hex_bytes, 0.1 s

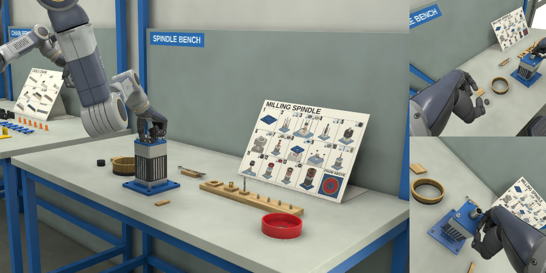R -172 371 1518, 0 100 0, 59 -1 81, 0, tips 18 36 105, 18 57 107, 7 43 72, -10 40 65, -21 39 58. L -459 230 1775, 18 94 -29, -86 1 -51, 8, tips 18 -30 106, 18 -64 108, 6 -43 74, -10 -40 66, -21 -39 59. Base. Camera 1382, 0 22 98, 100 -1 0

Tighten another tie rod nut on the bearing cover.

800800800800800800FF78008008008008008008018007F28007FF7F17FD80E7F1800800800800800800E90800800800800800800800800800800800800800800800800800800
